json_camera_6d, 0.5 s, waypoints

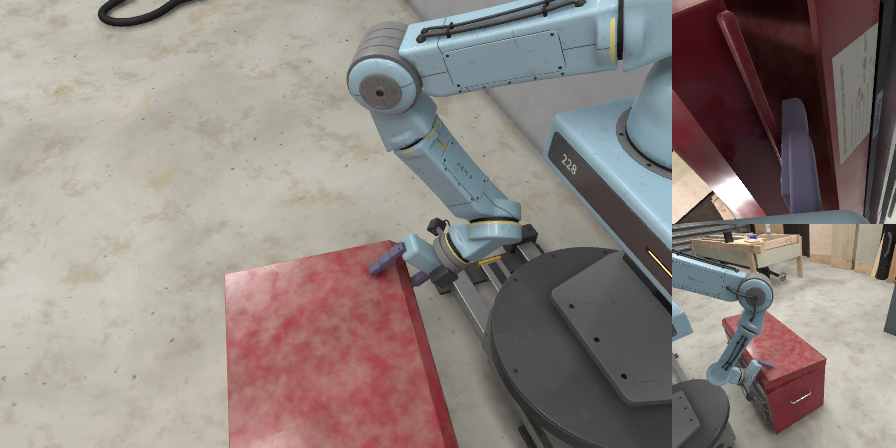R 122 107 1105, -70 56 44, 70 42 57, 72. Camera 1216, -2 -69 -72
{"arm": {"position": [0.122, 0.107, 1.105], "rotation": [-0.137, -0.711, 0.690, 0.704, 0.420, 0.572], "gripper": 0.072}}

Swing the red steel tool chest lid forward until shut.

{"arm": {"position": [0.127, 0.112, 1.112], "rotation": [-0.137, -0.708, 0.692, 0.709, 0.418, 0.568], "gripper": 0.072}}
